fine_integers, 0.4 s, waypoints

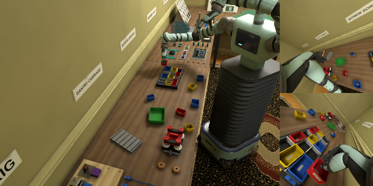R 462 -454 102, 0 0 -100, 72 69 0, 0, tips 13 34 104, 20 45 105, 5 44 105. L 468 -10 514, 0 1 -100, -100 0 0, 81, tips 13 10 103, 18 -89 104, 3 -90 105. Base. Camera 1332 927 985, -33 -73 -59, -89 45 -4
46193,-45356,10165,12334,28876,-60,0,1280,3356,10436,1999,4522,10514,536,4421,10514,46847,-962,51379,-22220,22183,98,8060,1270,1031,10332,1781,-8904,10426,344,-8953,10525,0,0,0

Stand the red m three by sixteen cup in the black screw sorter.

45241,-39175,10249,4073,31170,38,0,1380,4475,10045,1896,4089,10301,525,3927,10294,46866,-947,51366,-22225,22207,41,8060,1270,1031,10332,1782,-8903,10426,344,-8953,10525,15,10,1
